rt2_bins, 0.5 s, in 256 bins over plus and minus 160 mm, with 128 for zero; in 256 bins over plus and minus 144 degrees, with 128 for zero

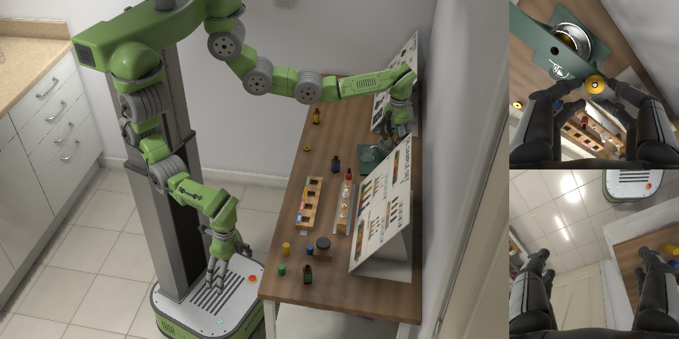R 413 -319 172, 0 0 -100, 0 100 0, 126, tips 18 -74 147, 18 74 147, -18 74 147, -18 -74 147. L 589 455 175, 0 0 -100, 91 -41 0, 35, tips 19 26 147, 18 -25 146, -18 -20 145, -18 20 145. Base. Camera 1034 -1022 1350, -44 61 -66, 84 54 -6

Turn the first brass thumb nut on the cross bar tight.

0 128 128 128 128 128 128 0 128 128 128 128 128 128 128 128 128 128 128 128 142 130 128 128 128 180 186 128 128 128 128 128 128 128 127 128 128 129 128 128 128 128
